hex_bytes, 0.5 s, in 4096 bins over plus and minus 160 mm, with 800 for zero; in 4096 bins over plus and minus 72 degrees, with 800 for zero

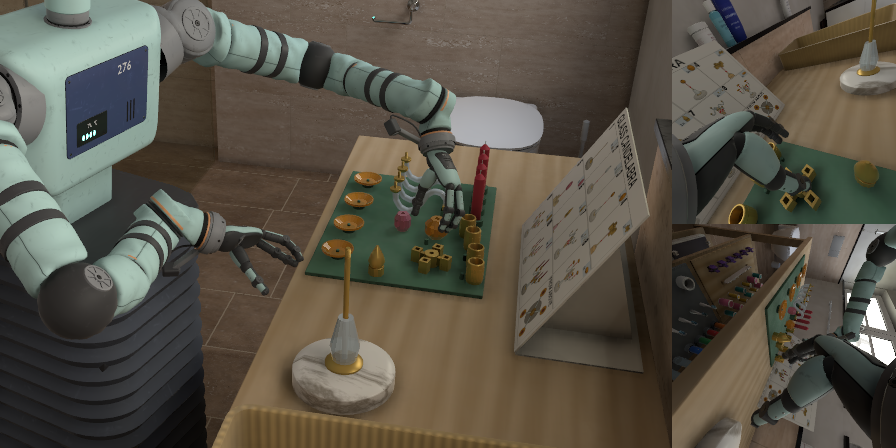R -72 735 1182, 73 58 -36, 48 -7 87, 79, tips 13 -7 104, 18 84 106, 3 86 105. L 180 709 1331, -29 93 -23, -62 0 79, 59, tips 13 -4 105, 20 -75 106, 5 -75 105. Base. Camera 818, 1 48 88, 100 -2 0

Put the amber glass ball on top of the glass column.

80080080080080080004C8008008008008008008008008003EBAFA72F84281275343E800800800800800800800800800800800800
